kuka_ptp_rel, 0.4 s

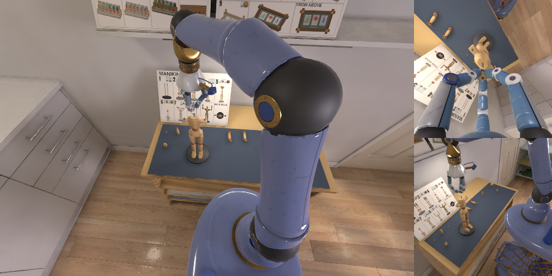R joints -25 17 9 85 -2 78 -78, 444 247 368, 0 1 -100, -38 92 1, 10, tips 0 -12 146, 10 6 146, -13 7 147. Torso joints 576. Base. Camera 12 158 789, 57 5 -82, 9 -100 0

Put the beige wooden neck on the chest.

PTP_REL {A1 0.47, A2 -1.21, A3 0.04, A4 4.85, A5 0.30, A6 -5.44, A7 -0.33}
GRIP(0.0)
